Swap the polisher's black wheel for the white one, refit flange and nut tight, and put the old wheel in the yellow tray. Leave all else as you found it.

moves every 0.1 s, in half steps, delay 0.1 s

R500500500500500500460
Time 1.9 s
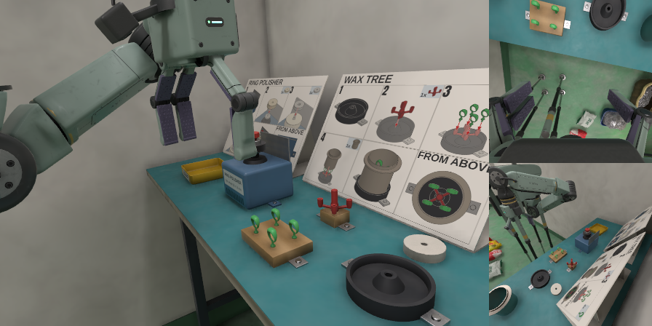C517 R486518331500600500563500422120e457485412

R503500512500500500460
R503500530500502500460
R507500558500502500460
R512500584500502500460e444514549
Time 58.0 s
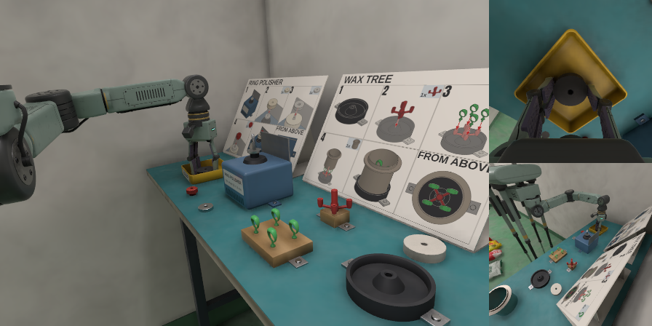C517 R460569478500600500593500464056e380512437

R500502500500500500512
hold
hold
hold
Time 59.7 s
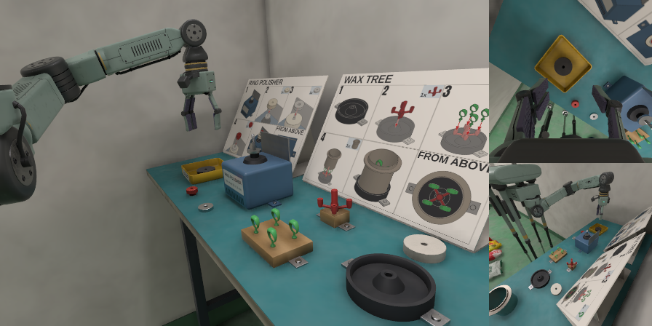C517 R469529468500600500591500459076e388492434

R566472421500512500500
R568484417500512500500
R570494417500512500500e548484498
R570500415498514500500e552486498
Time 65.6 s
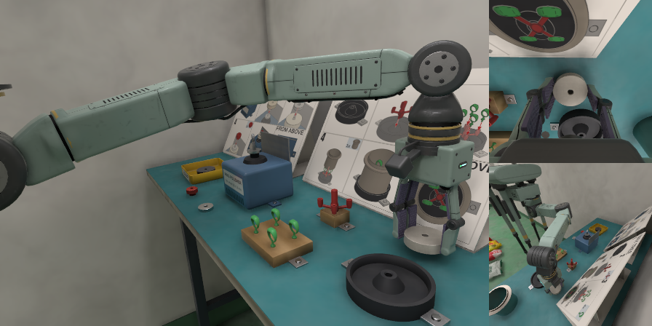C517 R561562356500600500547500412056e480504395

R494396506
R487396517
R477400527
R462410544
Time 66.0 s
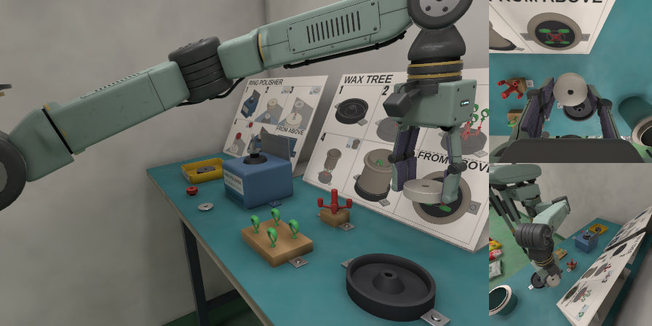C517 R559540358500600500547500412056e477493394

R449426560
R439448573e441464557
R433468577
R430484581
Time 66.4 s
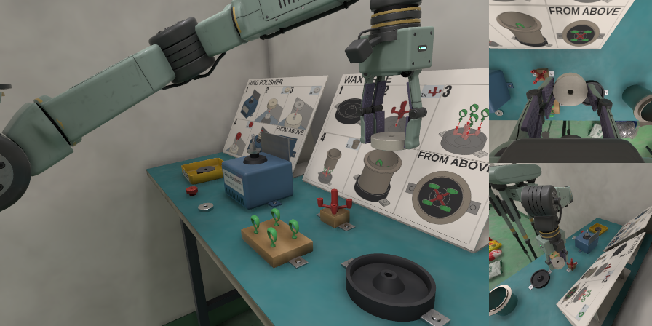C517 R548526371501600500547500412056e464486406

R428494585
R428500585
R428502583
R430502583
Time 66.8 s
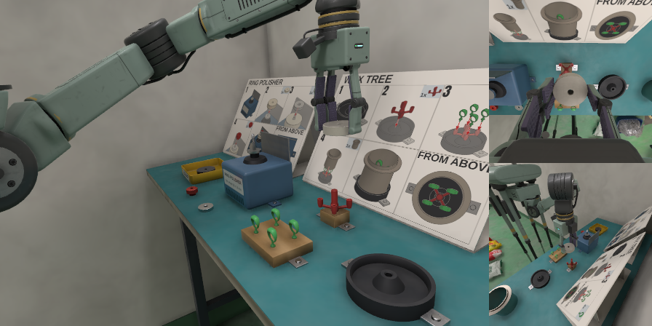C517 R533525389501600500547500412056e448485419

R428502585
R426502585
R428500583
R428500585
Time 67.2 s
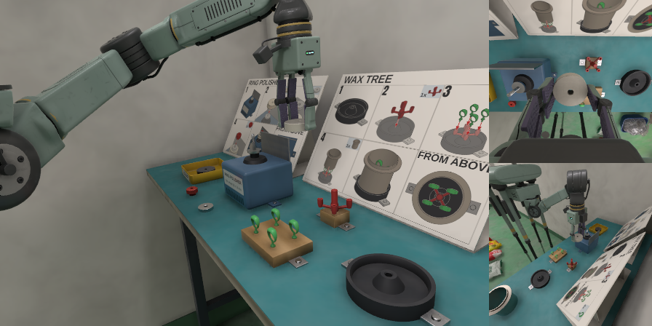C517 R516525408500600500547500412056e431487428

R430500583e423504524
R433504577
R443508567
R458516550
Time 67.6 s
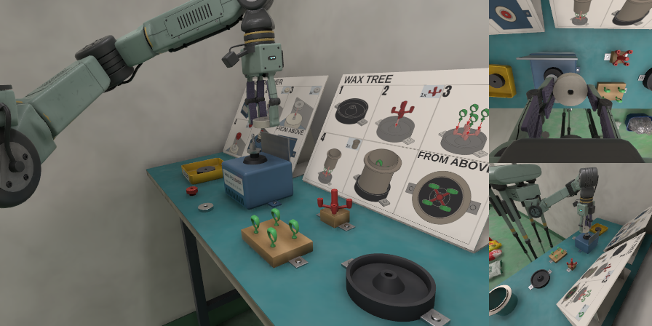C517 R503525423500600500547500412056e415489433

R475522529
R489522513
hold
hold
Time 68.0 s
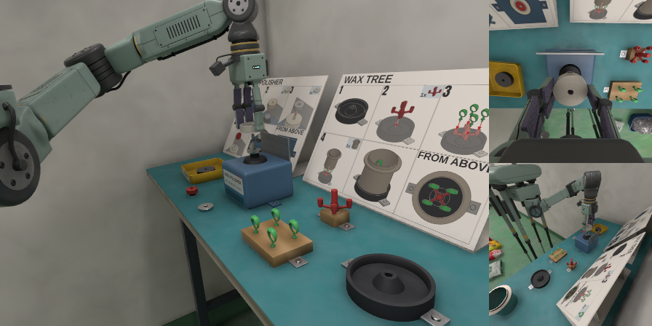C517 R499529429500600500547500412056e411491434

hold
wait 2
R500502500
R500506500
R500510500
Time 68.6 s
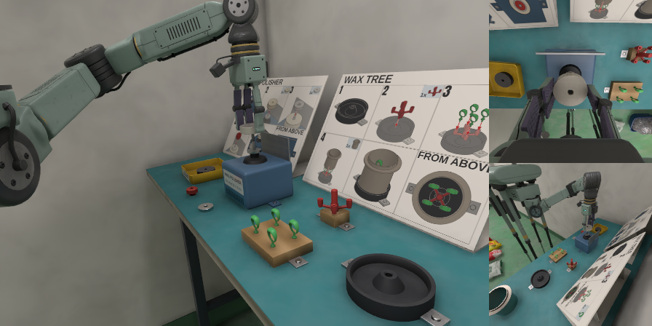C517 R499530429500600500547500412056e411492434

R500510500
R500510500
R500510500
R500512502
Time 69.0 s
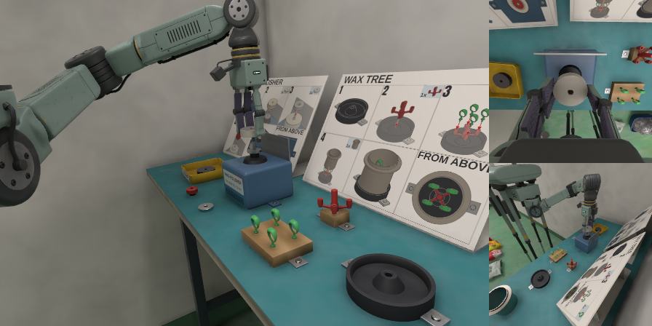C517 R499532429500600500547500412056e411493435

R498512502
R498512500
R500510500
R500510500
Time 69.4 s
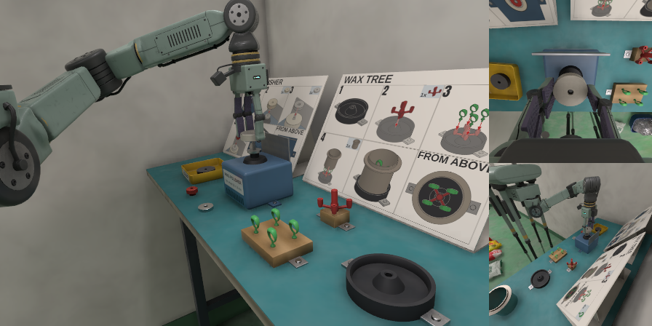C517 R499534429500600500547500412056e411494435

R500510500
R500512500
R500512500
R500510500
